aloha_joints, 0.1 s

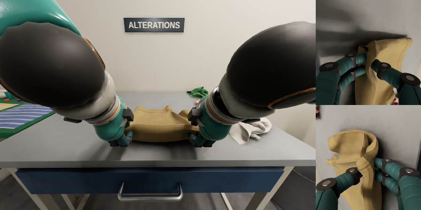R joints 72 50 -73 133 22 -95 -84, 451 -107 814, 64 0 -77, -77 0 -64, 4, tips 0 -11 144, 12 10 145, -12 11 145. L joints 121 39 -124 131 -146 73 139, 451 93 814, 64 1 -77, 77 0 64, 3, tips 0 11 144, 12 -9 145, -12 -9 145. Torso joints 431. Base. Head 0 23. Camera 195 0 1002, 92 0 -39, 0 -100 0
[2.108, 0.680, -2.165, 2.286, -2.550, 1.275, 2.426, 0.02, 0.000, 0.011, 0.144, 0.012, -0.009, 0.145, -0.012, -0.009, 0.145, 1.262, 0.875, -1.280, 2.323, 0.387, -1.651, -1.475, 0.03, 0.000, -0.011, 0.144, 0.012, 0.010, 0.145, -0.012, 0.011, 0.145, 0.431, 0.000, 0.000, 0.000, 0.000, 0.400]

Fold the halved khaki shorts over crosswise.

[2.078, 0.651, -2.170, 2.315, -2.582, 1.335, 2.472, 0.00, 0.000, -0.012, 0.131, 0.012, 0.009, 0.137, -0.012, 0.007, 0.137, 1.233, 0.858, -1.314, 2.351, 0.321, -1.689, -1.441, 0.00, 0.000, 0.011, 0.132, 0.012, -0.007, 0.137, -0.012, -0.005, 0.138, 0.431, 0.000, 0.000, 0.000, -0.002, 0.400]
